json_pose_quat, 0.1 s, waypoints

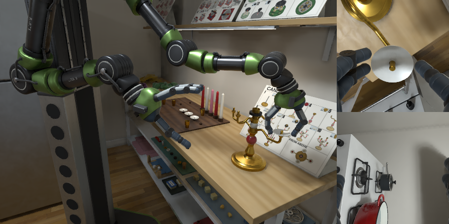R 437 -286 342, 97 -18 -14, 14 -2 99, 126, tips 0 -75 146, 12 74 147, -12 74 147. L 722 -2 209, -2 -1 -100, 100 -8 -2, 58, tips 0 38 146, 12 -36 147, -12 -37 147. Base. Camera 504 -754 535, -23 90 -36, 97 25 0
{"right": {"position": [0.437, -0.286, 0.342], "rotation": [0.505, 0.579, 0.483, 0.419], "gripper": 0.126, "thumb": [0.000, -0.075, 0.146], "index": [0.012, 0.074, 0.147], "middle": [-0.012, 0.074, 0.147]}, "left": {"position": [0.722, -0.002, 0.209], "rotation": [0.005, -0.734, -0.679, 0.009], "gripper": 0.058, "thumb": [0.000, 0.038, 0.146], "index": [0.012, -0.036, 0.147], "middle": [-0.012, -0.037, 0.147]}, "base": [0.000, 0.000, 0.000]}

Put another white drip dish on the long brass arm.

{"left": {"rotation": [0.006, -0.734, -0.679, 0.012], "gripper": 0.064, "thumb": [0.000, 0.041, 0.146], "index": [0.012, -0.039, 0.146], "middle": [-0.012, -0.040, 0.147]}}
